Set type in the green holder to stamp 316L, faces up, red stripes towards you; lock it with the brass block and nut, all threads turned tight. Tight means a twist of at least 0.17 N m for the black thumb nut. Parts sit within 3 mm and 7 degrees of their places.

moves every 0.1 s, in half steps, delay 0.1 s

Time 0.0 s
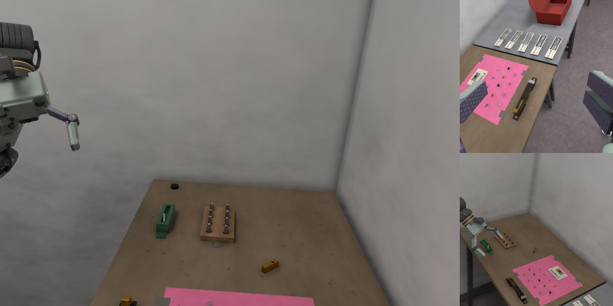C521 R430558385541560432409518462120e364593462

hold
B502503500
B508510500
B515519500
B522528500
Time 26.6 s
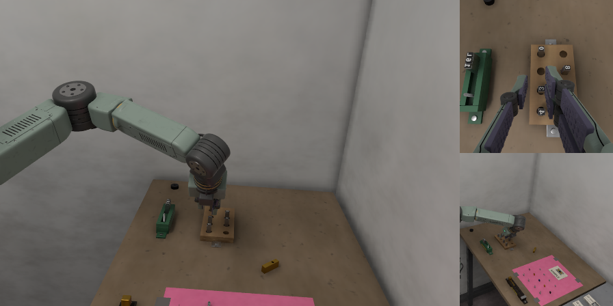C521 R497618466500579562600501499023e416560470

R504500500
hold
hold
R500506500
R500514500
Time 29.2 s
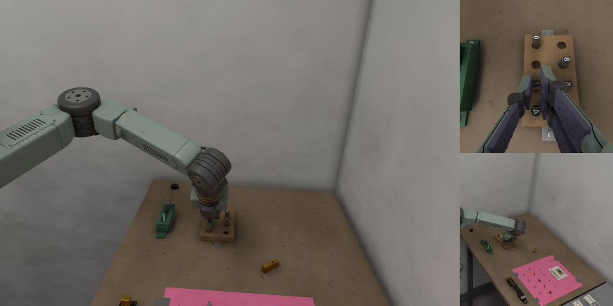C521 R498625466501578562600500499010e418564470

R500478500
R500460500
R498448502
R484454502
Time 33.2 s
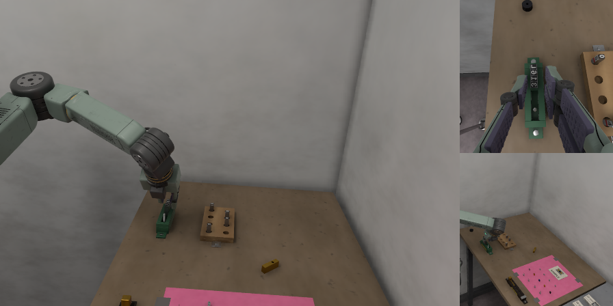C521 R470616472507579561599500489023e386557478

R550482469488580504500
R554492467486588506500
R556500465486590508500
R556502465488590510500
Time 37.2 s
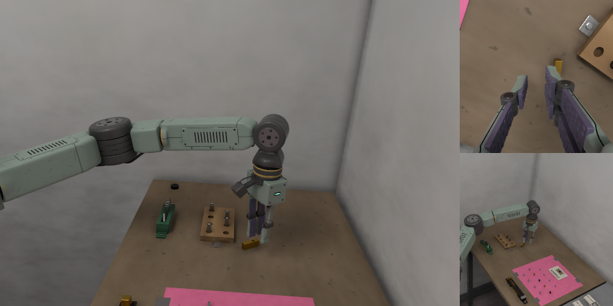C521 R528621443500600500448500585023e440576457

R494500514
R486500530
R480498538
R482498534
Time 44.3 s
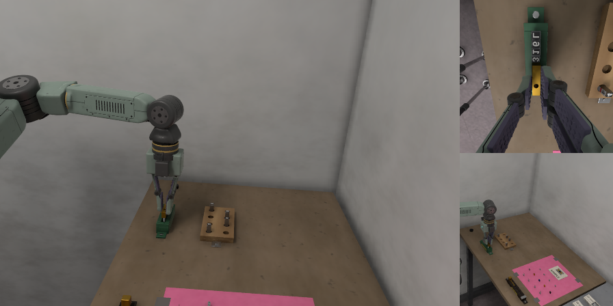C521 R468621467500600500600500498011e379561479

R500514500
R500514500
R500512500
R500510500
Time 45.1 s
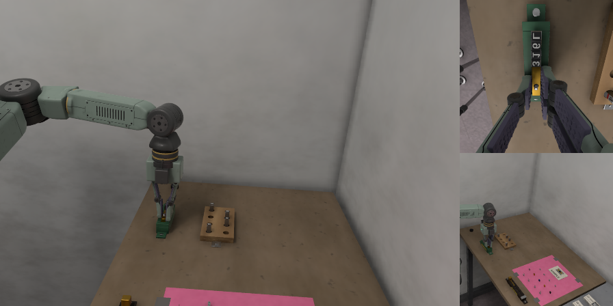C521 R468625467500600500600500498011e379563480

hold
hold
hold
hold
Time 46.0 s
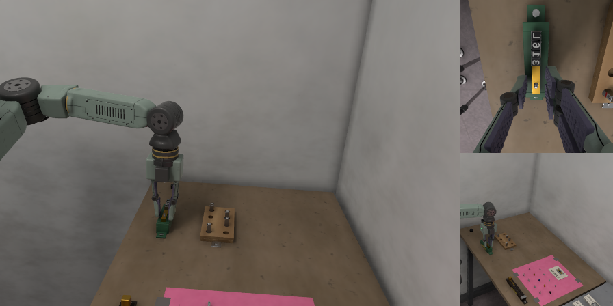C521 R468623467500600500600500498024e379562480

R499450556500456500516
R497462586500432500500
R497478608500416500500
R497490618500408500500
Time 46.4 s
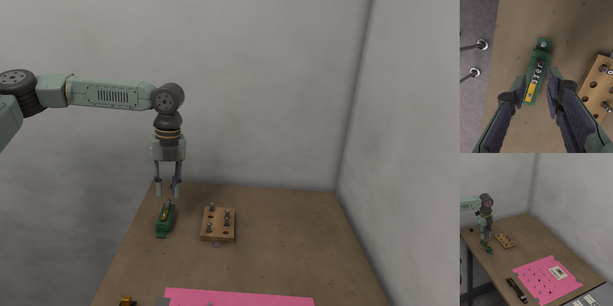C521 R468614480500600500594500535032e378557478

R497498616500408500500
R495500618502408500500
R497506616502410500500
R497514614502410500500
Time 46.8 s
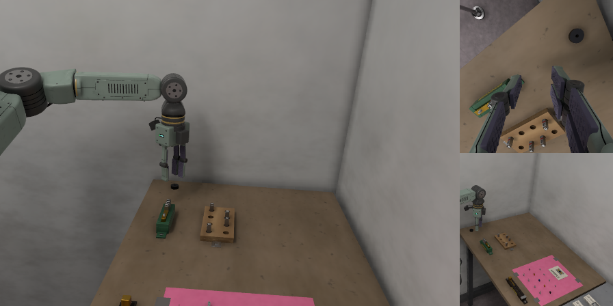C521 R467613505500600499553501585040e381556477

R499526598502420500500
R499540572502442500500
R500542542502466500500
R500536518
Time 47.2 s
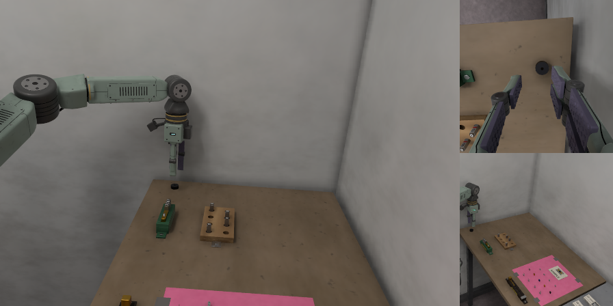C521 R467619523500600499505501600040e388560478

R500522504
hold
hold
hold
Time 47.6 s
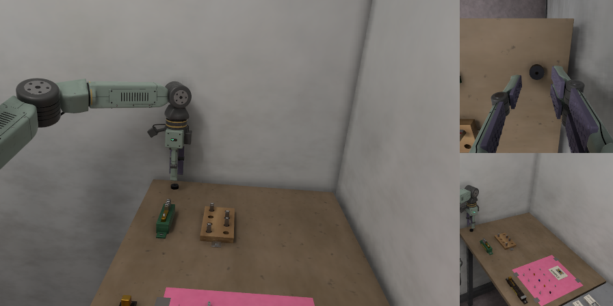C521 R467623524500600500502500600040e389562479

R500510500
R500522500e492516504
R500534500
R500538502
R500532502
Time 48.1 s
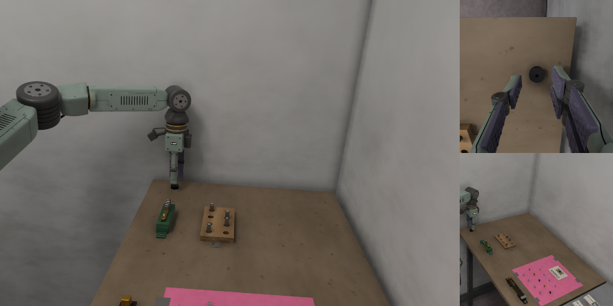C521 R467627524500600500502500600040e388565480

R500522500
R500512498
hold
R500500500
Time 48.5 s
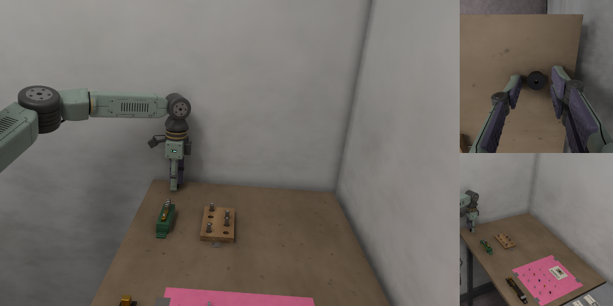C521 R467632524500600500502500600040e388567480

R500498502500500500475
hold
R500500500
hold
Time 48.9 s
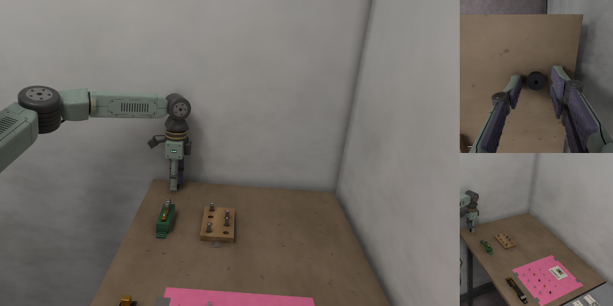C521 R467632524500600500502500600033e388567480

hold
hold
hold
hold
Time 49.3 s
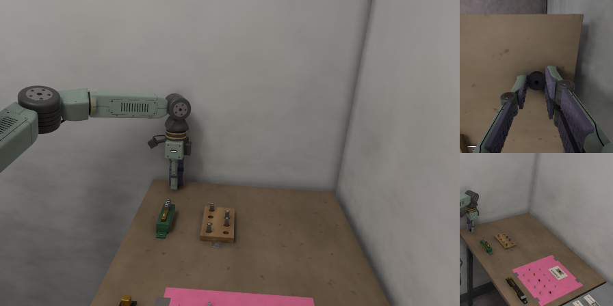C521 R467632524500600500502500600023e388567480

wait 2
R500486500
R500470500
R500444500
R500432496
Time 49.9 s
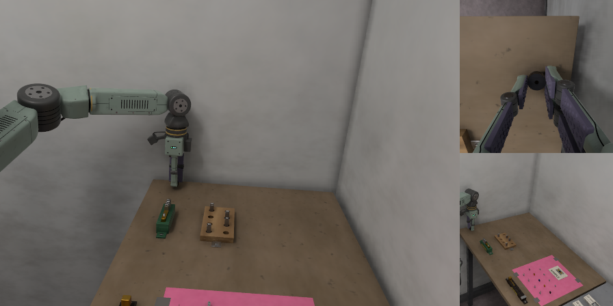C521 R467628524500600500502500600023e388566480

R502436480500508500500
R502456460500522500500
R501478426500540500500
R503492398500554500500
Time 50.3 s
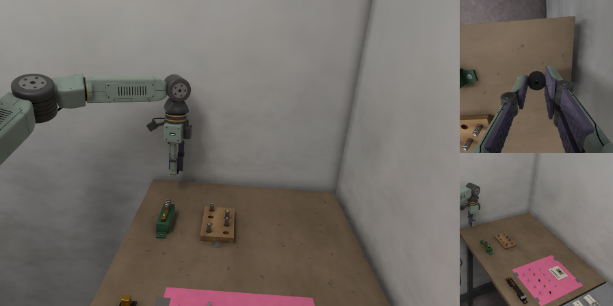C521 R467616516500600500517500599023e385558478

R503500384500562500500
R503502378498566500500e470498500
R503502380498566502500e480526510
R503500378498566502500e488528510
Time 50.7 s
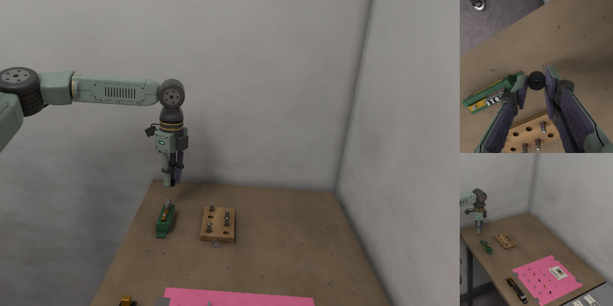C521 R467616495500600501553499585023e379556477

R505500380498564500500
R503500384498562500500
R503506408498550500500
R503512438498534502500
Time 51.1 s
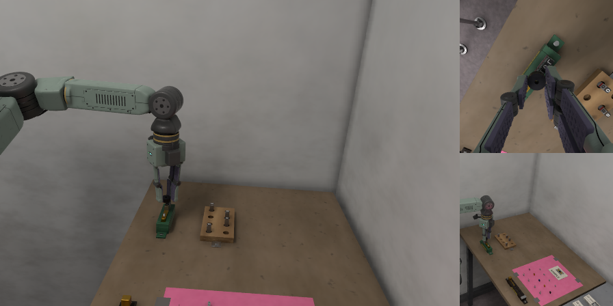C521 R468617469500600501587499550023e378559479

R502516472498516500500
R502514490498506500500
R500508498
hold
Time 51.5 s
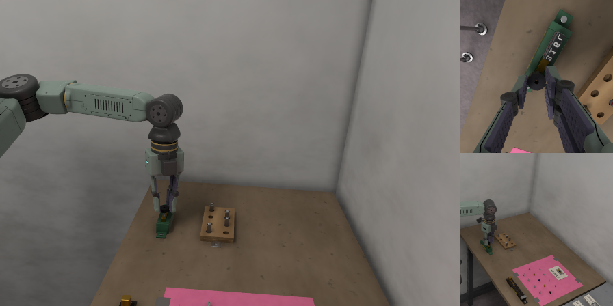C521 R468619466500600500590500543023e379560479

hold
R500500500
R500502500
R500504500
R502508498
R502508498
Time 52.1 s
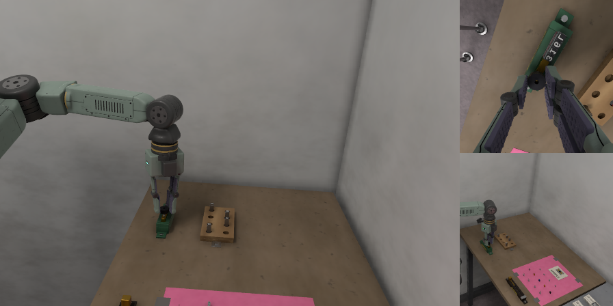C521 R468620465500600500590500544023e379561479

R500508498
R500506500
R500506502500498500500
hold
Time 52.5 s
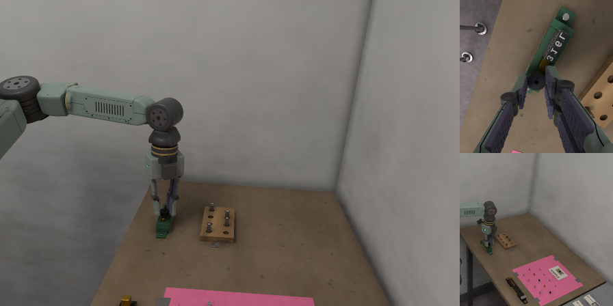C521 R468622465500600500590500544023e379561479

hold
hold
R500500500500550500500
R500500500500598500500
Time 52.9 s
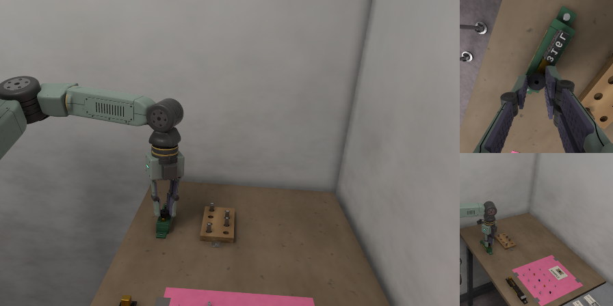C521 R468622465500600500594500534023e379562480

R498500500500624500500
R498500502500624500500
R500500502500626500500e502538510
R500500502500624500500
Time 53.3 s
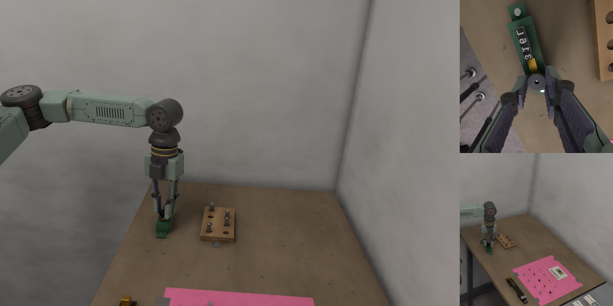C521 R468622465500600500586500449023e380569482

R500500502500624500500
R500500502500624500500
R500500502500626500500
R500500502500624500500
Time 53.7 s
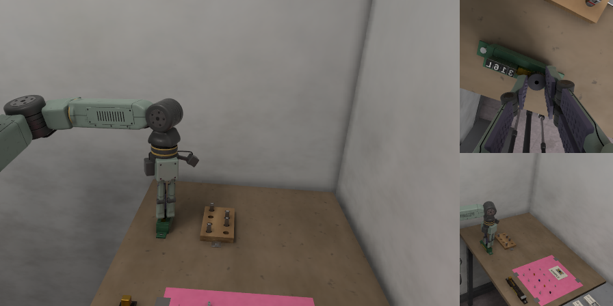C521 R468622465500600500527500404023e380573482

R500500502500626500500e502492498
R500502502500626502500
R500502502500626500500
R500502502500624500500e502512502
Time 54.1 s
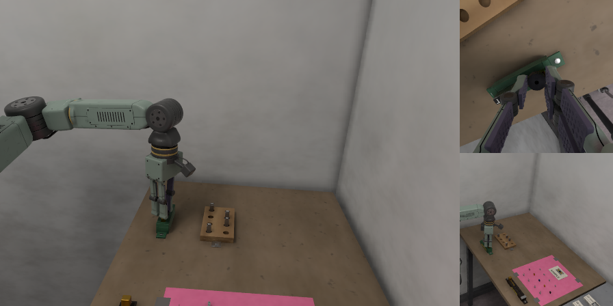C521 R468622466500600500442500419023e380574483

R502502500500624500500e500488498
R502502500500622502500
R502502500500624500500
R500502500500616500510
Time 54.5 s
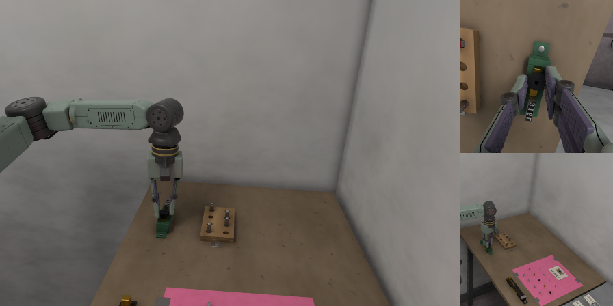C521 R468622466500600499400500504023e381576483

R500502500502576500506
R500502500502530500500
hold
R500500500500492500500
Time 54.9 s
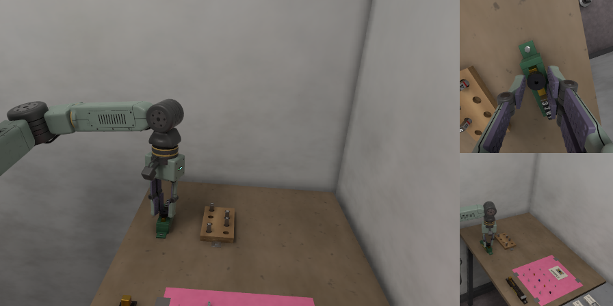C521 R468622466500600500407500538029e381577483

R500500498500450500500
R500498498500406500500
R500498498500380500500
R500500500500376500500
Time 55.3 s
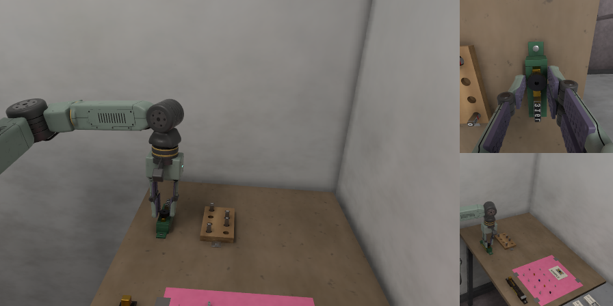C521 R468622465500600500400500495029e381576483

R500500500500374498500
R498500500500374498500
R500500502500376498500
R500500502500378500500
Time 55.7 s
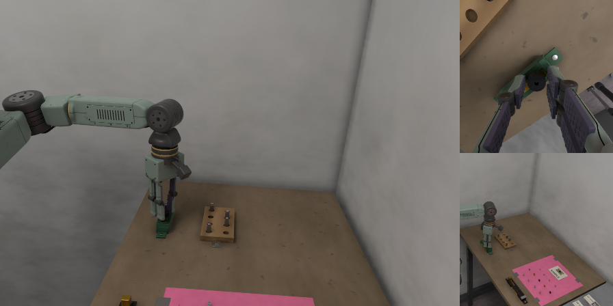C521 R468622465500600500441500419029e380570482

R500500500500376500500
R500500500500376500500
R500500500500374498500
R500500500500374498500
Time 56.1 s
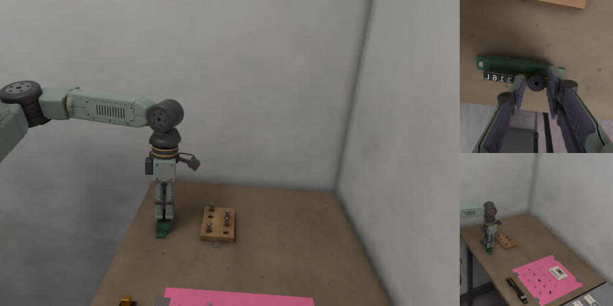C521 R468622466500600500525500403029e379564480

R498498498500376500500e498486496
R500498500500374500500e500496498
R500500500500374500500
R500502500500376500500e500500500
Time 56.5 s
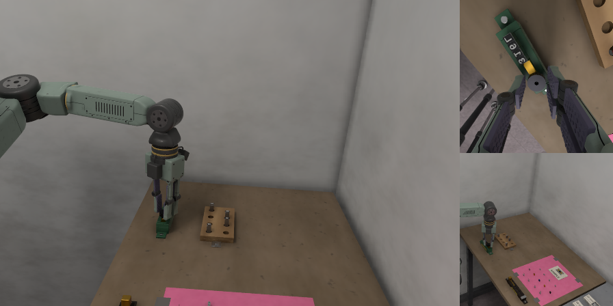C521 R468622466500600500591500458029e379560479

R500498500500376498500e498498500
R500500500500384498500e500516506
R500500500500424500500
Re500518506
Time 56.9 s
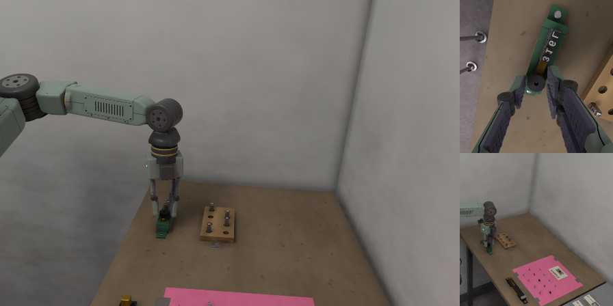C521 R468622465500600500591500542029e379561479

hold
R500500500500500500500
hold
hold
R500500500500500500471
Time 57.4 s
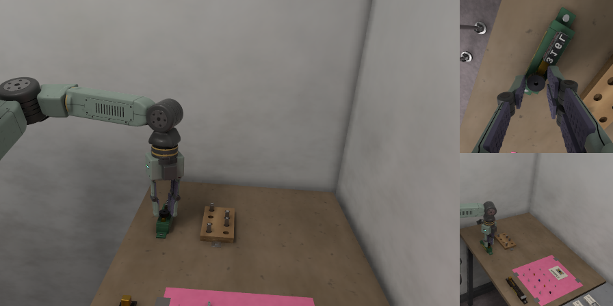C521 R468622466500600500590500544029e379562480

hold
hold
hold
hold
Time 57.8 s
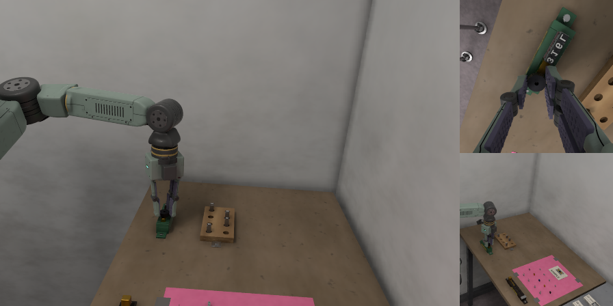C521 R468622465500600500590500544023e379562480

hold
R500500500500508500500
R500500500500550500500
R500500500500594500500
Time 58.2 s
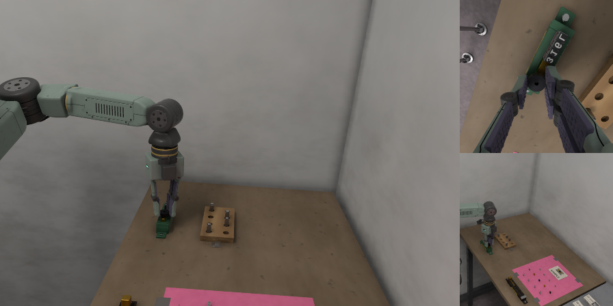C521 R468622465500600500592500540023e379562480

R500500500500620500500
R500500500500624500500
R500500500500626500500
R500500500500622500500
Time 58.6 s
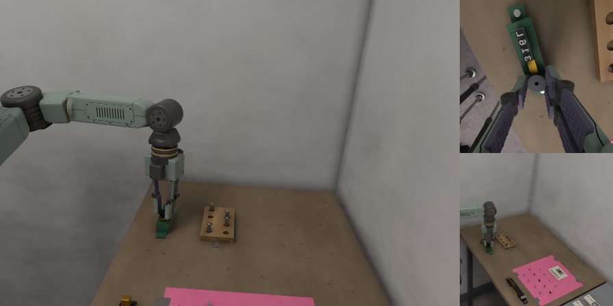C521 R468622466500600500591500459023e379568481

R500500500500626500500
R500500500500626500500
R500500500500624502500e506532506
R500500500500624502500
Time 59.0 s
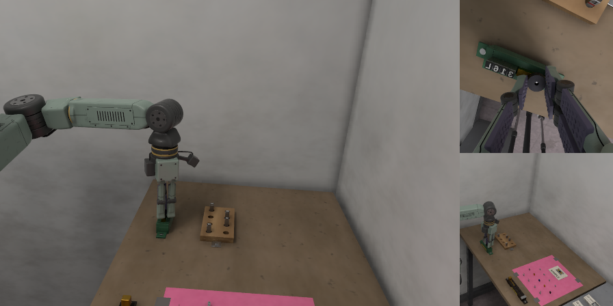C521 R468622466501600500526500403023e380573482

R498500500500624500500e498498500
R498500500500624500500
R498500500500624500500
R500500500500626502500e502514502
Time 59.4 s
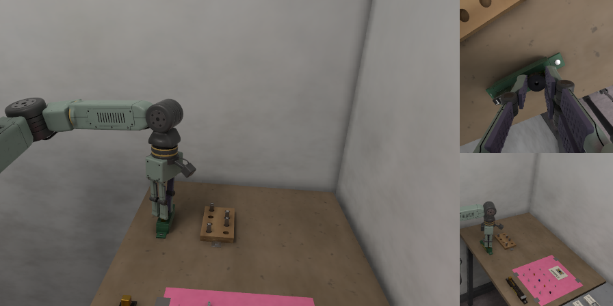C521 R468622465501600500442500419023e380575483

R500500500500624502500e496486498
R500500500500624500500
R500500500500626500500
R500500500500618500510
